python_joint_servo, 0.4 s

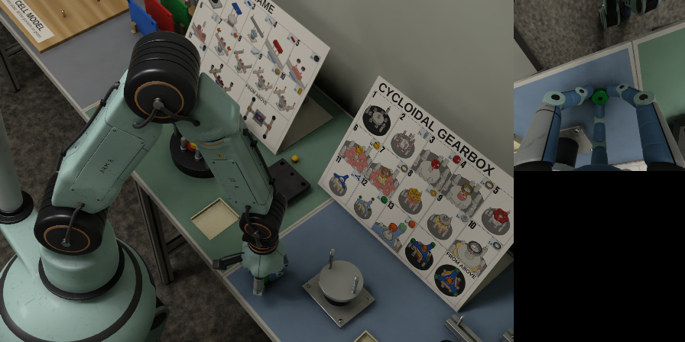R joints 40 19 136 16 19 -96, 235 -217 19, 0 0 -100, 75 66 0, 24, tips 0 -19 147, 18 10 147, -17 10 147. Torso joints 270. Base. Camera -164 -708 1265, 37 46 -81, 78 -62 0
arm.servo_j([0.697, 0.338, 2.371, 0.274, 0.339, -1.670])
arm.gripper.move(0.024)
arm.move_thumb(0.000, -0.019, 0.147)
arm.move_index(0.018, 0.010, 0.147)
arm.move_middle(-0.017, 0.010, 0.147)
torso.move(0.270)
base.move(0.000, 0.000, 0.000)

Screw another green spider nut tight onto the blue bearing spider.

arm.gripper.move(0.006)
arm.move_thumb(0.000, -0.011, 0.144)
arm.move_index(0.010, 0.005, 0.143)
arm.move_middle(-0.008, 0.004, 0.142)
